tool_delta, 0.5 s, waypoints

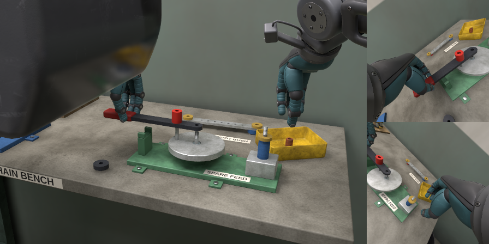R 193 242 645, 0 100 0, 4 0 100, 37, tips 15 21 125, 21 73 125, 4 74 125, -12 73 121. L -112 288 761, 8 100 -2, -49 2 -87, 20, tips 15 -28 125, 21 -64 126, 4 -62 125, -13 -60 122. Base. Camera 383, 0 38 93, 100 -1 0

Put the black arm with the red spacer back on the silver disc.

R500500500500500500501t500500500i500500500m500500500r500500500 L500502504501500499485t503450472i498533483m501516493r501507497 B500500500
